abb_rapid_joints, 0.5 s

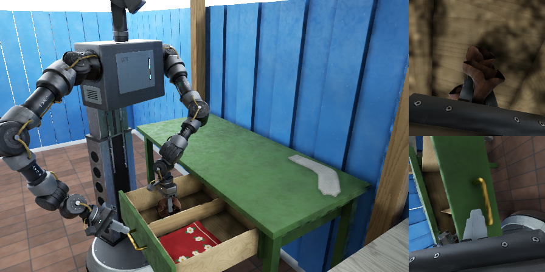R joints 41 63 -118 94 26 6 -49, 378 -344 724, 51 59 -63, -25 -60 -76, 0. L joints 52 -11 -119 69 -51 -35 56, 347 -68 646, 15 -8 -99, -91 38 -17, 13. Torso joints 795. Base. Camera 1132 -908 1448, -53 76 -36, 82 57 0
T_ROB_R: MoveAbsJ [41.1,63.0,-118.2,93.8,26.4,5.6,-48.5], vmax, fine, tool0;
T_ROB_R: g_MoveTo 0.0;
T_ROB_L: MoveAbsJ [52.3,-11.2,-118.9,69.0,-50.9,-35.3,55.6], vmax, fine, tool0;
T_ROB_L: g_MoveTo 13.3;
Set_torso [794.8];
Set_base [0.0,0.0,0.0];

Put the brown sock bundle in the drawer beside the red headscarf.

T_ROB_R: g_MoveTo 0.2;
T_ROB_L: MoveAbsJ [51.8,-11.6,-119.4,67.7,-50.3,-35.0,54.7], vmax, fine, tool0;
T_ROB_L: g_MoveTo 7.2;
Set_base [-0.2,0.0,0.0];
